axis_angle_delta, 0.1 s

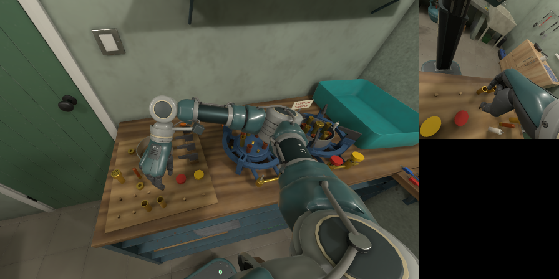R 399 -31 128, 0 0 -100, -69 72 0, 20, tips 14 22 125, 15 72 126, 6 43 74, -10 40 66, -21 39 60. Base. Head -28 48. Camera 123 -40 582, 59 -31 -75, -47 -88 0

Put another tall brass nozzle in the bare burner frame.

position: -0.7 5.5 -1.6; rotation: 0.02 0.05 1.00 6.5; gripper: 2.0; thumb: 0.0 0.0 0.0; index: 0.0 0.0 0.0; middle: 0.0 0.0 0.0; ring: 0.0 0.0 0.0; little: 0.0 0.0 0.0
base: 0.0 0.0 0.0
